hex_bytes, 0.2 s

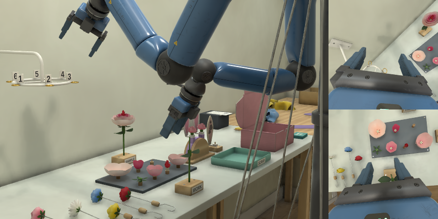R 21 324 1531, -43 87 26, 52 0 85, 60. L -267 51 1555, -51 72 47, 84 53 9, 94. Base. Camera 1296, 0 16 99, 100 0 0

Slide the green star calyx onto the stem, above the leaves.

89E7839677357FC95F5D1800800800800800800000800800800
